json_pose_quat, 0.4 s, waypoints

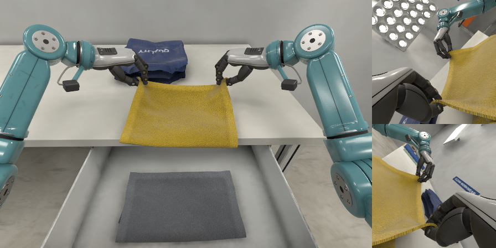R 740 -109 883, 33 33 -88, 34 83 44, 0, tips 16 42 123, 21 55 125, 4 55 124. L 736 134 884, 34 -32 -88, -36 82 -44, 1, tips 15 -41 123, 21 -58 125, 4 -57 125. Base. Head 0 41. Camera 267 0 1133, 75 0 -66, 0 -100 0
{"right": {"position": [0.740, -0.109, 0.883], "rotation": [0.132, 0.209, 0.947, 0.203], "gripper": 0.000, "thumb": [0.016, 0.042, 0.123], "index": [0.021, 0.055, 0.125], "middle": [0.004, 0.055, 0.124]}, "left": {"position": [0.736, 0.134, 0.884], "rotation": [0.135, -0.220, 0.945, -0.203], "gripper": 0.001, "thumb": [0.015, -0.041, 0.123], "index": [0.021, -0.058, 0.125], "middle": [0.004, -0.057, 0.125]}, "base": [0.000, 0.000, 0.000], "head": [0.001, 0.720]}

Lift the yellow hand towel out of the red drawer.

{"right": {"position": [0.758, -0.109, 0.857], "rotation": [0.094, 0.235, 0.950, 0.184], "thumb": [0.017, 0.052, 0.119], "index": [0.020, 0.045, 0.121], "middle": [0.004, 0.053, 0.123]}, "left": {"position": [0.755, 0.134, 0.859], "rotation": [0.098, -0.247, 0.946, -0.186], "thumb": [0.017, -0.052, 0.119], "index": [0.021, -0.047, 0.122], "middle": [0.004, -0.053, 0.123]}, "head": [0.001, 0.723]}
